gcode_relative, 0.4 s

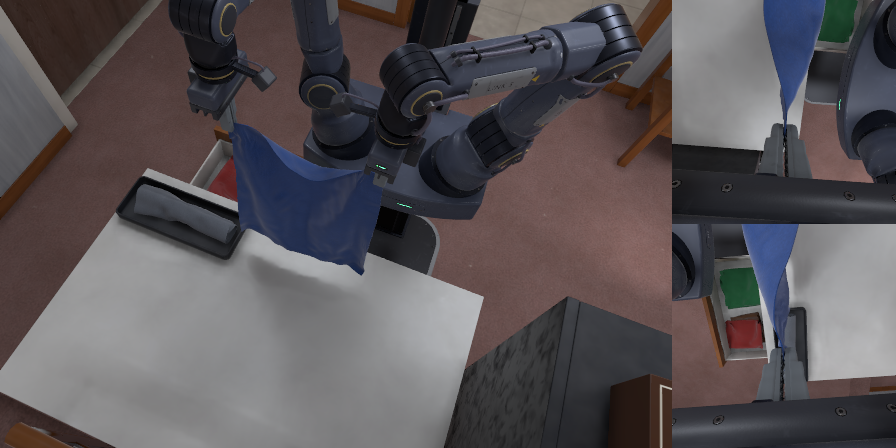R 353 -270 1282, 0 0 -100, 100 -1 0, 2. L 357 12 1279, 0 -5 -100, -100 2 0, 2. Base. Camera 808 71 1940, -45 -13 -88, -36 93 5

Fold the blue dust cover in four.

T1 G91 G1 X0.0 Y0.0 Z0.0 A0.0 B0.0 C0.0 S0.0
T2 G91 G1 X0.0 Y0.0 Z0.0 A0.0 B0.0 C0.0 S0.1
